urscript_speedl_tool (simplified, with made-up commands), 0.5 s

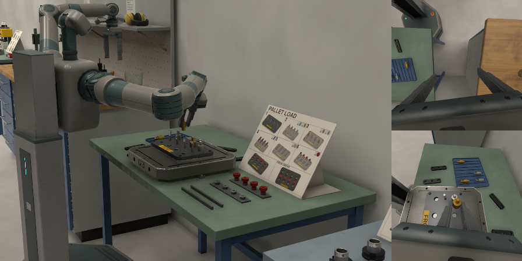R -53 527 2274, -22 80 56, 94 1 35, 25. L -461 309 2978, 0 100 0, -63 0 78, 128. Base. Camera 703, 0 24 97, 100 0 0

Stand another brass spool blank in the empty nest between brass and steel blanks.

right: speedl(in_tool([-0.064, -0.001, 0.031, 0.11, 0.18, -0.13]), a=5)
right: rq_move(255)
left: speedl(in_tool([-0.001, -0.001, 0.000, 0.00, 0.00, 0.00]), a=5)
left: rq_move(0)
set_base([0.000, 0.000, 0.000])
